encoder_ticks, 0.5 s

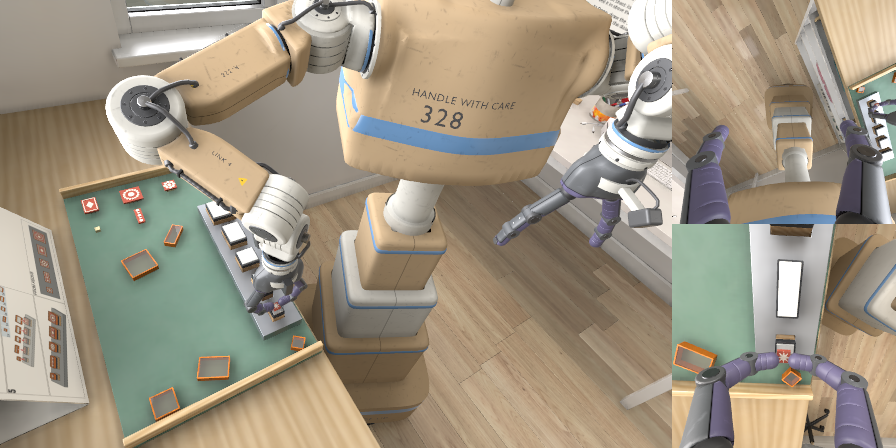R joints 71 57 -99 122 -74 -22 37, 264 -332 64, 0 0 -100, -44 90 0, 9, tips 0 -13 130, 0 12 131. L joints 135 -5 -106 85 -74 46 -90, 346 37 386, 0 0 -100, 0 -100 0, 126, tips 0 75 146, 0 -74 147. Torso joints 621. Base. Camera 670 -359 767, -66 17 -74, 10 98 15
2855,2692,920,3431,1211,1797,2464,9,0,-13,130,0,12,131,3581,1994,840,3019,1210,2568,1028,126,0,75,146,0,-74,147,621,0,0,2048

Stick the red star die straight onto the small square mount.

2848,2686,919,3423,1218,1791,2460,0,0,-9,128,0,5,127,3580,1994,840,3019,1210,2568,1028,126,0,75,146,0,-74,147,621,0,0,2048
